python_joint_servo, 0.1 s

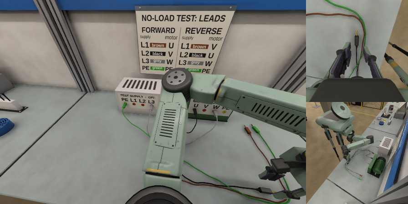R joints 0 109 73 122 65 93 145, 379 -346 72, 0 0 -100, -100 0 0, 34. Torso joints 588. Base. Head 7 40. Camera 241 10 477, 76 9 -64, 12 -99 0
arm.servo_j([0.002, 1.903, 1.282, 2.129, 1.136, 1.620, 2.524])
arm.gripper.move(0.034)
torso.move(0.588)
base.move(0.000, 0.000, 0.000)
head.move(0.121, 0.693)

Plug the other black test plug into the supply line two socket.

arm.servo_j([0.007, 1.889, 1.310, 2.138, 1.162, 1.603, 2.520])
arm.gripper.move(0.024)
